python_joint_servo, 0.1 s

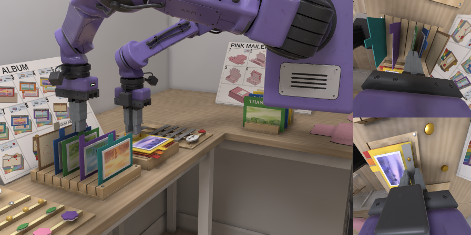R joints 93 19 67 81 -60 -82 -1, 534 -56 49, 0 0 -100, 99 -10 0, 17. L joints 109 26 54 81 -45 -79 -29, 573 153 111, 0 0 -100, 100 -9 0, 1. Torso joints 806. Base. Camera -8 974 400, 35 -90 -26, -93 -37 1
right.servo_j([1.621, 0.328, 1.176, 1.408, -1.045, -1.429, -0.012])
right.gripper.move(0.017)
left.servo_j([1.898, 0.452, 0.934, 1.408, -0.782, -1.377, -0.498])
left.gripper.move(0.001)
torso.move(0.806)
base.move(0.000, 0.000, 0.000)

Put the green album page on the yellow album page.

right.servo_j([1.590, 0.312, 1.161, 1.379, -1.070, -1.395, -0.031])
right.gripper.move(0.000)
left.servo_j([1.892, 0.449, 0.933, 1.403, -0.782, -1.374, -0.500])
left.gripper.move(0.000)
